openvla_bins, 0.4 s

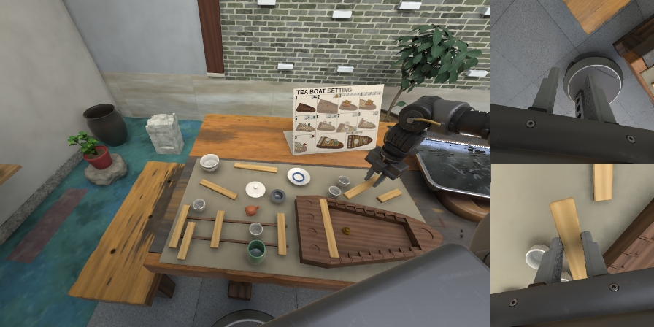R 471 63 727, 0 69 73, 47 64 -61, 25. L -519 193 369, 0 69 72, 84 -39 37, 32. Base. Head -18 46. Camera 660, 0 -69 -72

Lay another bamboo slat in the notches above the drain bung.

98 148 108 128 88 87 38 128 128 128 128 128 128 74 128 128 128 128 128
